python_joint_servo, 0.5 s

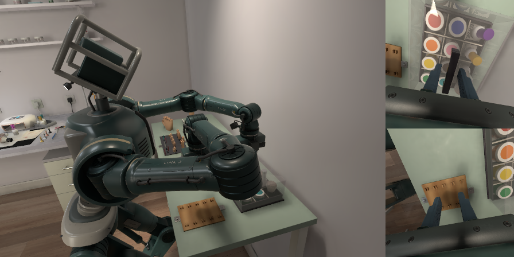R joints 105 37 -96 131 -79 85 3, 305 -101 121, -1 0 -100, 100 -1 -1, 34. L joints 95 -4 -91 60 -84 91 -25, 507 -73 115, 0 -1 -100, 100 3 0, 34. Torso joints 294. Base. Camera 154 -710 596, 20 89 -41, 96 -25 -7
right.servo_j([1.827, 0.651, -1.669, 2.289, -1.374, 1.481, 0.055])
right.gripper.move(0.034)
left.servo_j([1.660, -0.064, -1.595, 1.051, -1.475, 1.583, -0.430])
left.gripper.move(0.034)
torso.move(0.294)
base.move(0.000, 0.000, 0.000)

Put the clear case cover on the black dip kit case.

left.servo_j([1.730, -0.074, -1.553, 1.017, -1.434, 1.652, -0.447])
